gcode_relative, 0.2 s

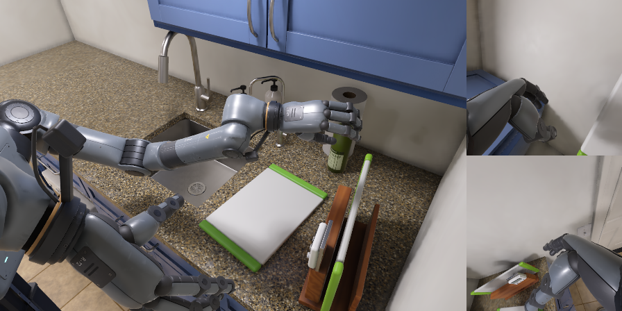R 521 -228 441, 62 56 -55, 37 -83 -42, 96, tips 17 -13 122, 29 106 124, 6 107 125, -18 107 121. L 822 51 355, 85 3 -52, -45 57 -69, 49, tips 17 -14 124, 26 -79 125, 6 -79 125, -15 -79 121. Camera 561 -446 764, 4 76 -65, 99 -10 -5

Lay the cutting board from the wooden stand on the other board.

T2 G91 G1 X7.3 Y-40.8 Z-27.0 A-5.0 B14.0 C-3.9 S34.4
T2 M100 (thumb) 1.0 -10.3 -2.0
T2 M100 (index) -1.3 6.5 -1.0
T2 M100 (middle) 0.0 3.8 -1.0
